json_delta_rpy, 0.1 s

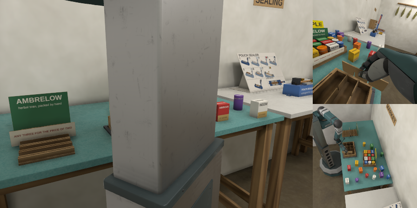R 111 -407 132, 39 -32 -86, -46 -88 12, 0, tips 16 38 124, 21 54 125, 5 52 123. Base. Camera -290 357 322, 53 -81 -25, -84 -54 0

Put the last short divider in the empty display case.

{"arm": {"position": {"x": 9.0, "y": 3.5, "z": -0.1}, "rotation": {"roll": 0.1, "pitch": -0.5, "yaw": 0.6}}, "base": {"forward": -0.1, "left": 0.0, "turn_left": 0.1}}
